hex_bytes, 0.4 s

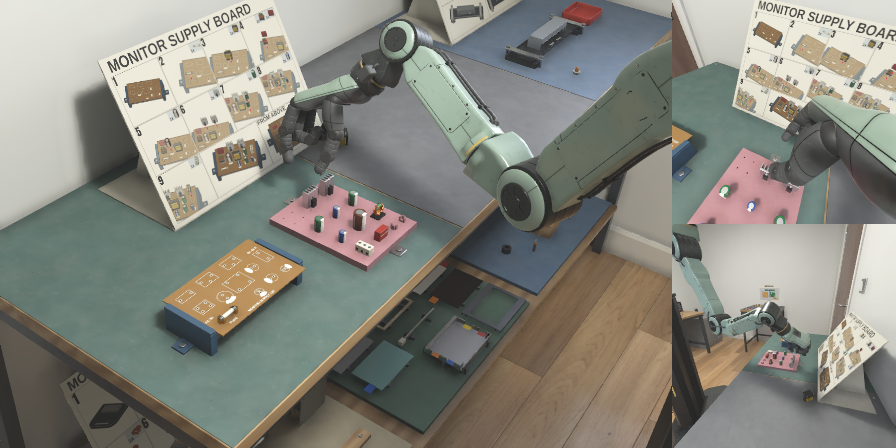R -9 787 1256, -18 91 -38, -86 4 51, 26, tips 19 25 149, 20 89 150, 8 52 90, -13 48 80. Camera 876, 3 59 81, 100 -6 0

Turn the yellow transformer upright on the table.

59489C6E065C93AB03C58800800800800800800800800800800800800
